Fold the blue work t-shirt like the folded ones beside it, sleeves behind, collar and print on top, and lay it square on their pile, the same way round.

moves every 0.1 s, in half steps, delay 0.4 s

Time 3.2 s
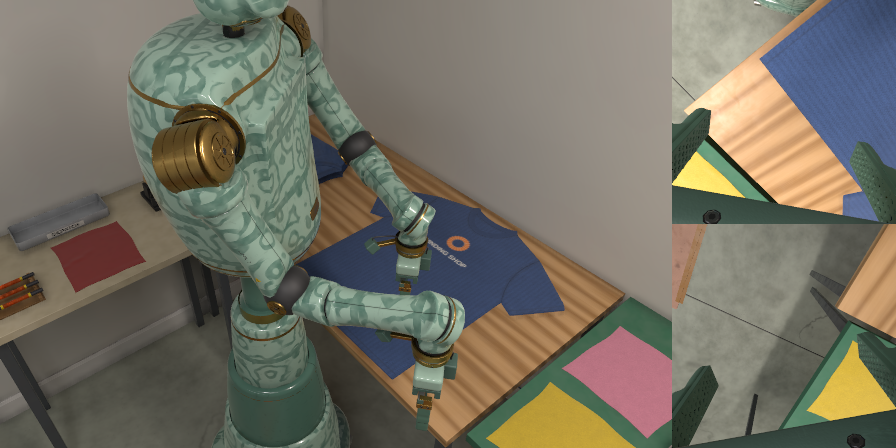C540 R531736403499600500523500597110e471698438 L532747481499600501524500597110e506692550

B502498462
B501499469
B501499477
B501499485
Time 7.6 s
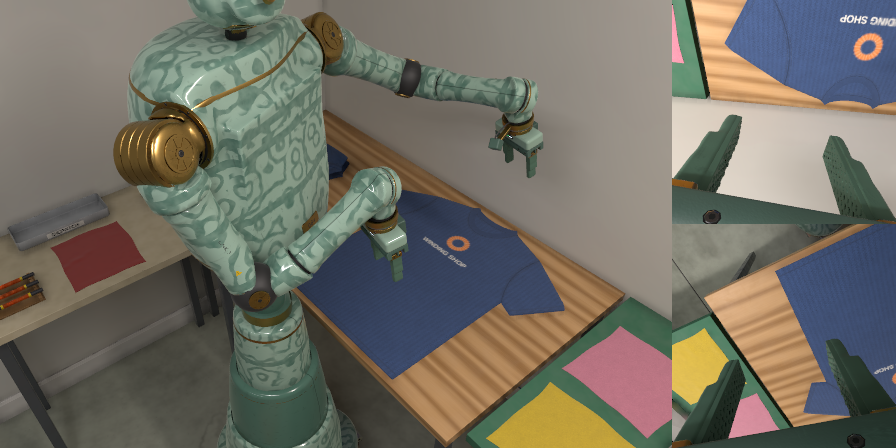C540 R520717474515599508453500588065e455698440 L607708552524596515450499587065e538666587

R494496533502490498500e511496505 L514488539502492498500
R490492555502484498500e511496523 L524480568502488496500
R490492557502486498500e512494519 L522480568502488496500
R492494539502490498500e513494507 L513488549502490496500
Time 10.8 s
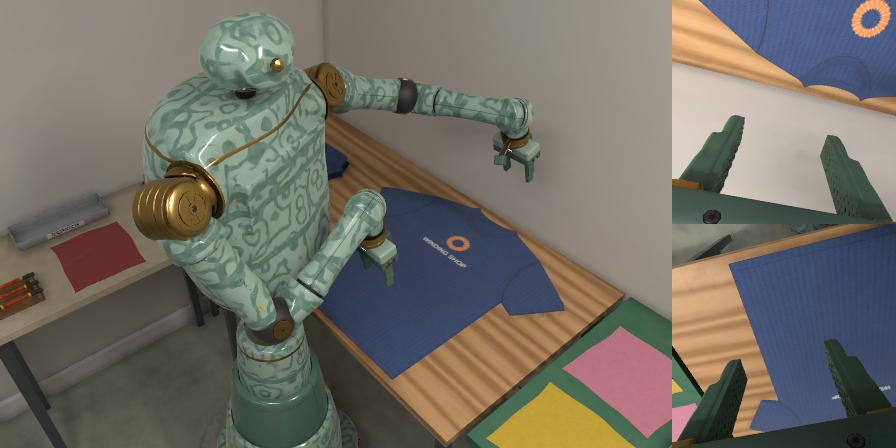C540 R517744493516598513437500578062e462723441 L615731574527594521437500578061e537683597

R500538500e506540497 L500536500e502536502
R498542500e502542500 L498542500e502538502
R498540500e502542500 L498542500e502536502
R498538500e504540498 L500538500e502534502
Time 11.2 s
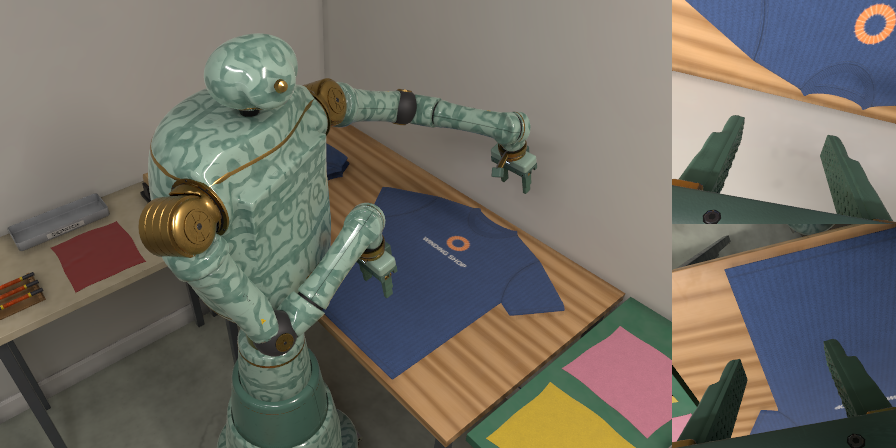C540 R517753493516598513437500578062e462732441 L615740575527594521437500578061e537691598

R500538500e506540497 L500536500e504534502
R500540498e504542498 L500538500e502534504
R500540500e504542498 L498540500e502534504
R498540500e504542498 L498540500e502534504
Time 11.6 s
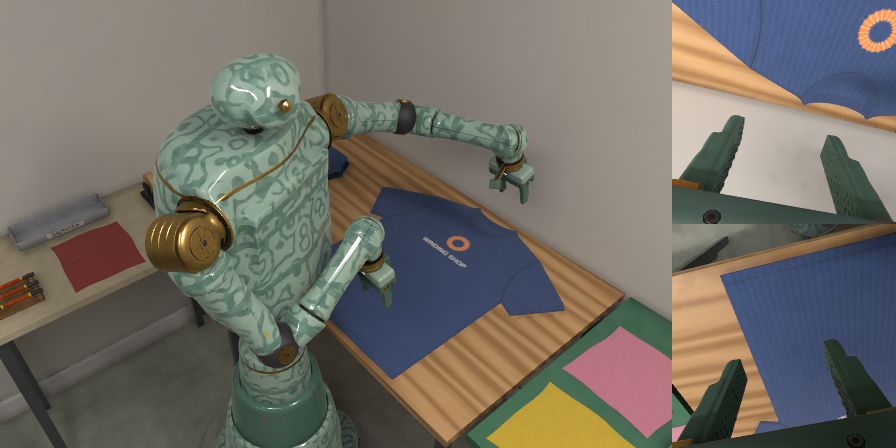C540 R517762493516598513438500578062e463741441 L615749575527594521437500578061e537699598

R498540500e506542497 L500540500e504534502
R500542500e506544497 L500542500e504534502
R500542500e506544497 L500542500e504534504
R500540500e506542497 L498542500e504534504
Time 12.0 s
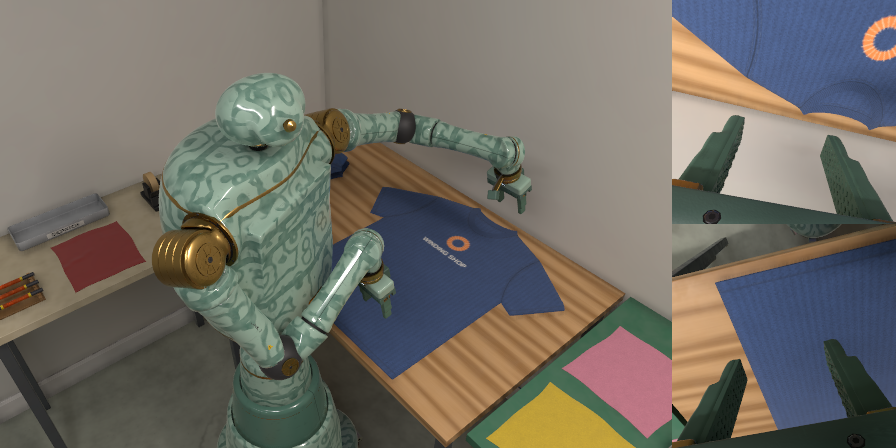C540 R517770493516598513437500578062e463750440 L615758575527594521437500578061e538706599

R500540500e506542497 L498540500e504532504
R498540500e506542497 L498538500e504530504
R498538500e508542495 L500536498e504528504
R500534498e513540492 L500532500e505526506
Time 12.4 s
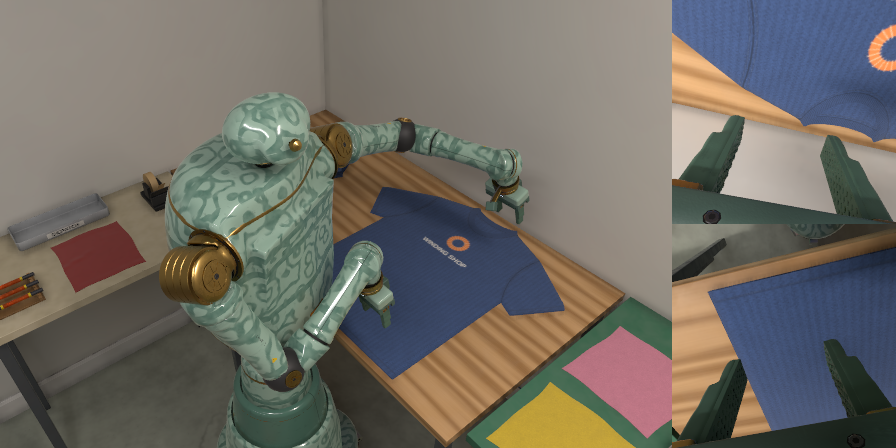C540 R517779493516598513437500578062e464759439 L615767575527594521437500578061e538714600

R500526500e521534490 L500524500e505522506
R500518500e515524492 L498518500e502514504
Re506512497 L498508500e502504502
R498502500 Le502498500
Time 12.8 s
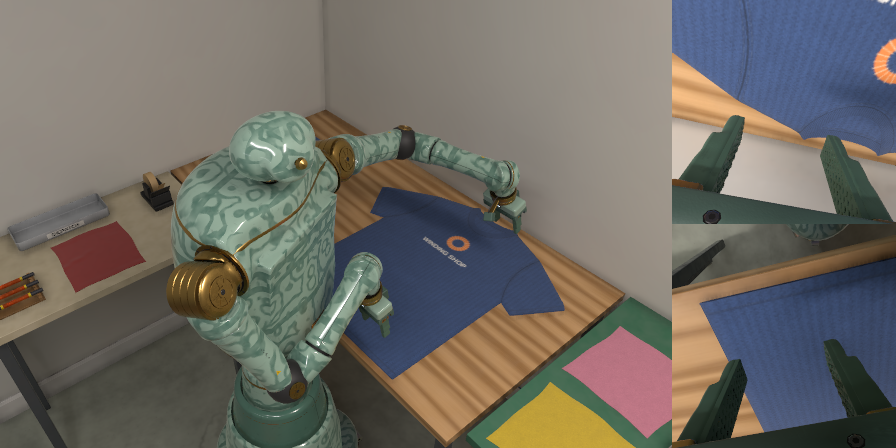C540 R517788493516598513438500578062e466768439 L615775575527594521437500578061e539720601

hold
hold
hold
Re505498493
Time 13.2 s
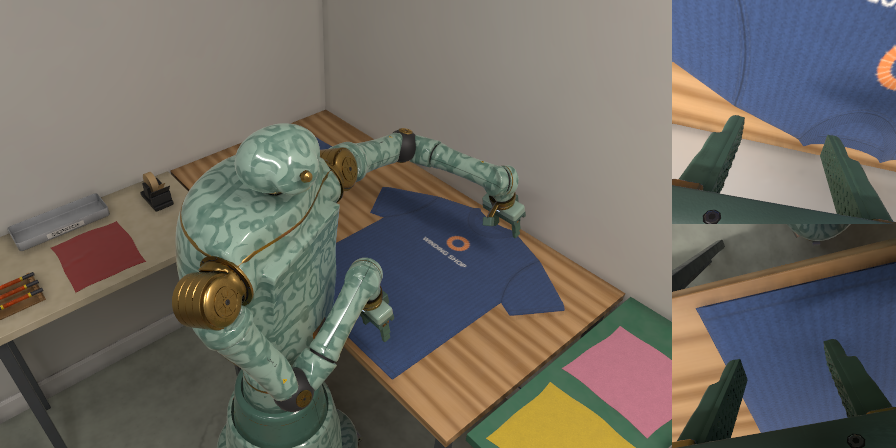C540 R517791493516598513438500578062e469774437 L615778575527594521437500578061e539723602

Re516492480
Re525486471
Re527482469 L500500500
R500500500500500502500 L507504507
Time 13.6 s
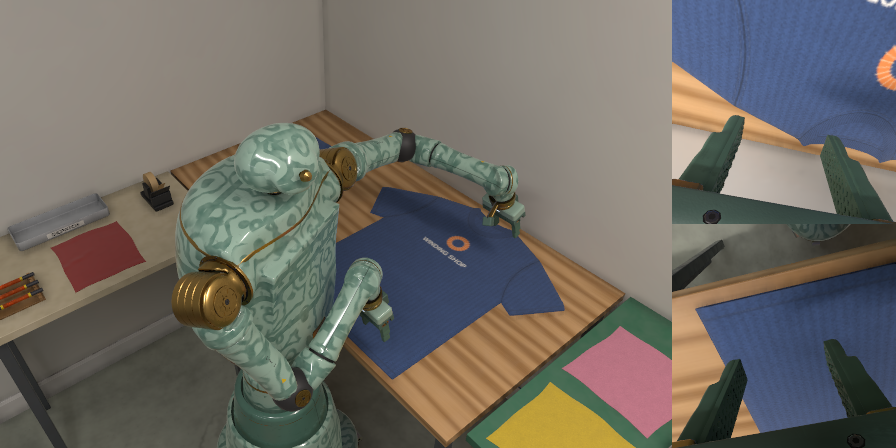C540 R517791493516598513438500578062e468774437 L615778575527594521437500578061e539723602

R498500500498500502500e517488490 L514512515
R498504502496500504500e515490494 L523520524
R500510502497500506500 L531528529498500502500
R498514502497500506500 L534532530
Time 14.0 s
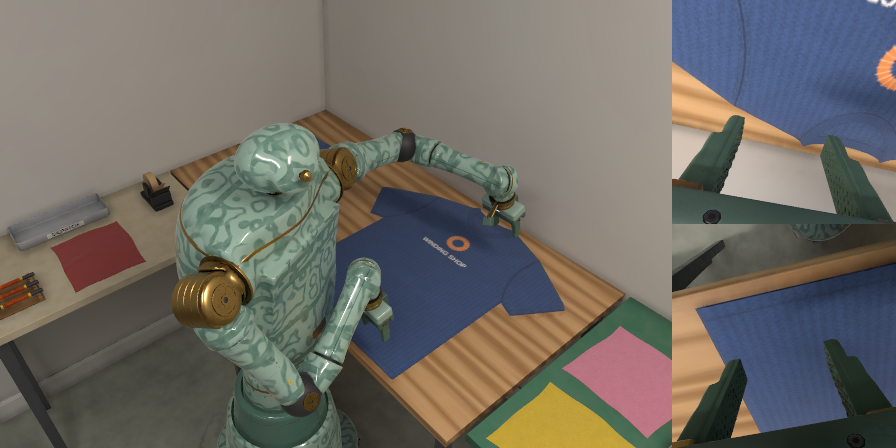C540 R517791493516598513437500578062e473771432 L615779575527594521437500578061e539723602

R496516502494500505500 L531536529
R496518504494500505500 L529538529500500500500
R496520504497500506500 L527540527
R496524504497500506500 L525542523500502500500
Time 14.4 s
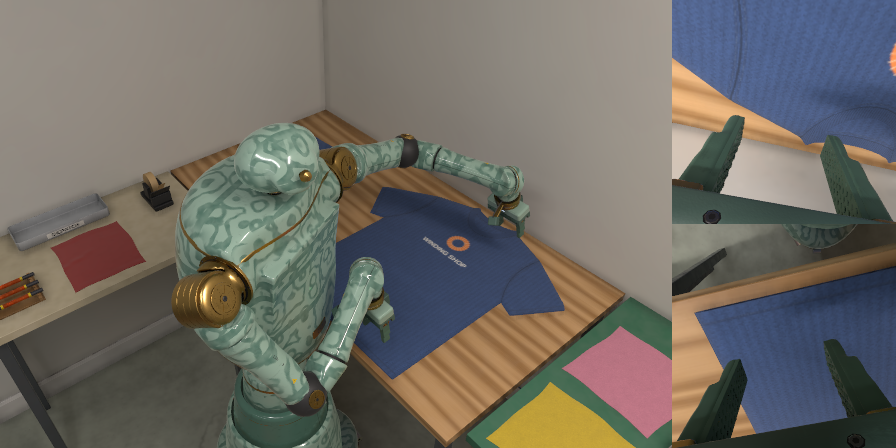C540 R517793493513599510438500578062e476769431 L621784580525595520437500578061e541727600

R494526505495500507500 L522542520500502500500
R494528505 L520542518500500500500
R495530507498500502500 L520544516
R491536509e481512512 L517546512
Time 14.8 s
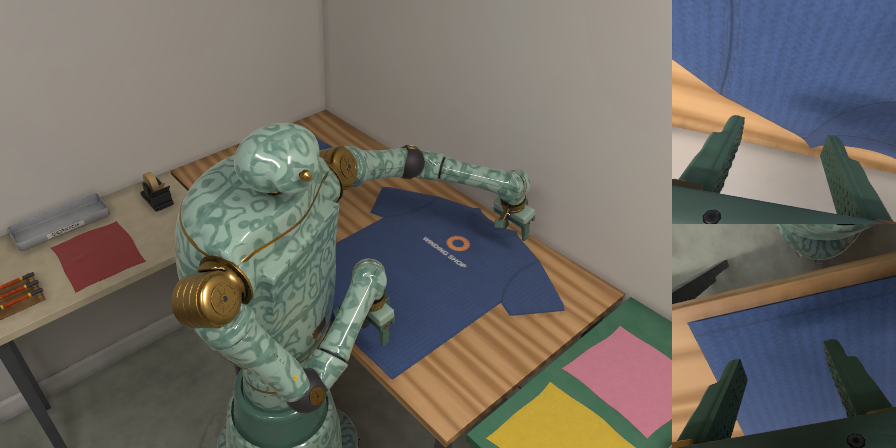C540 R516797494508599507438500578062e476769433 L627792586524595520437500578061e543732594

R491540511 L515548510
R491538509 L511544509
R493530507 L507534505
R494516503e481510512 L502518504
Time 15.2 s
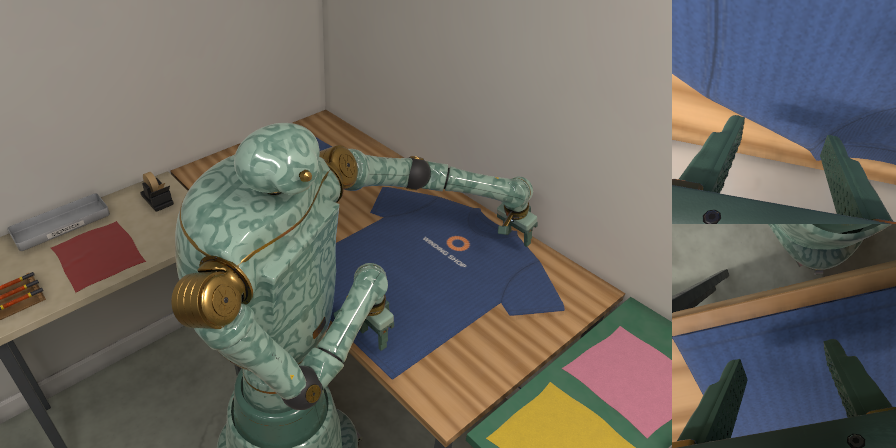C540 R515804495505600504438500578062e473771436 L631802590524595519438500578061e547737587

Re491504507
R498500500 L500500500
hold
hold
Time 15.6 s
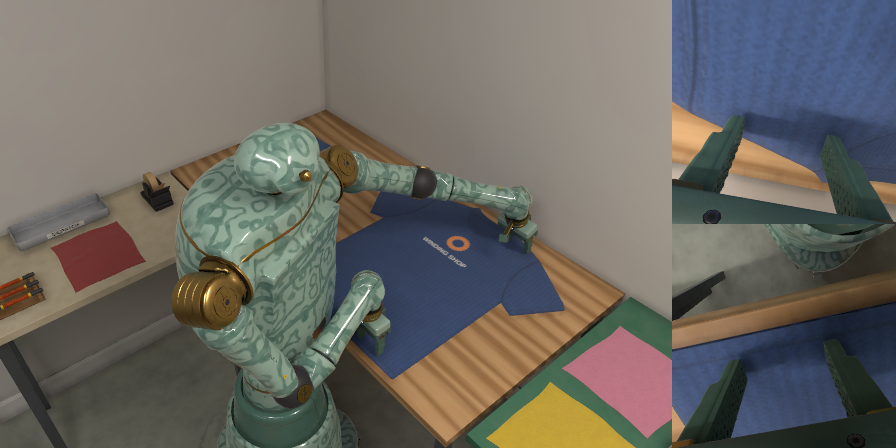C540 R514811497505600504438500578062e468774439 L633811592524595519438500578061e550740580

R500502500 L500502498
R500506500 L498504498
R500508500 L498506498
R500508500e504500498 L498508500
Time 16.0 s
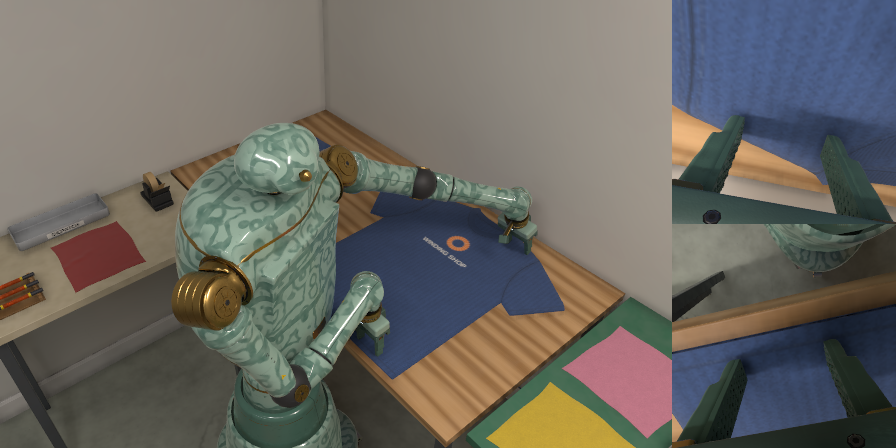C540 R513811497505600504438500578062e467774440 L634811592524595520438500578061e550740580

R500508500500500500497 L500508498498500500497
R500508500 L500508498
R500508500 L498508498
hold
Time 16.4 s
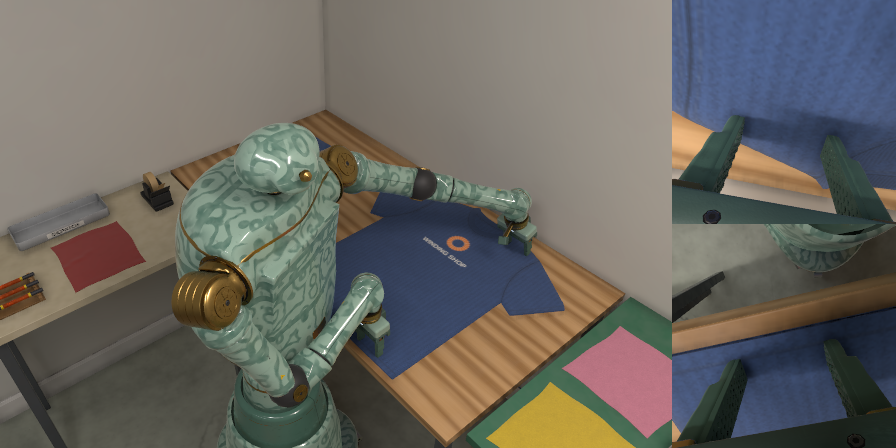C540 R514813497505600504438500578062e466775440 L633812592524595520438500578061e550740579

hold
hold
hold
R500508500500500500490 L500508498500500500491
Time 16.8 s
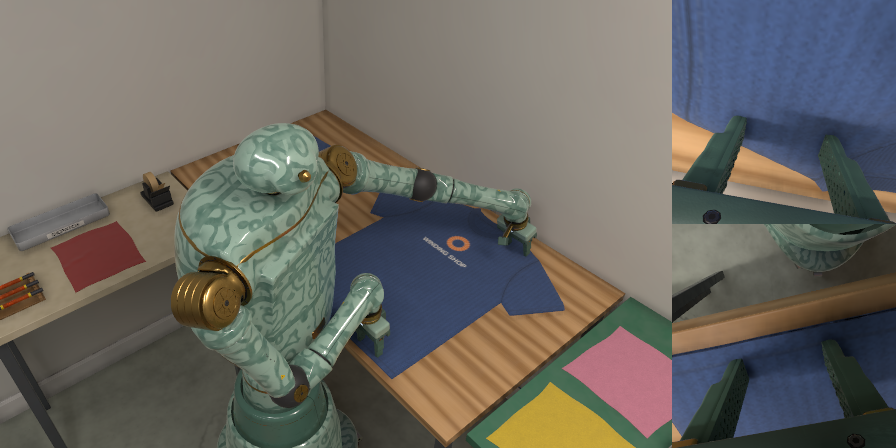C540 R514813497506600504437500578059e466775440 L633813592524595519438500578059e551740578

R500508500500500500490
L500508498498500500503
R500508498500500500503
R500508498500500500494 L498508500498500500490
R500508498498500500490 L498508500500500500490
R500508498498500502490
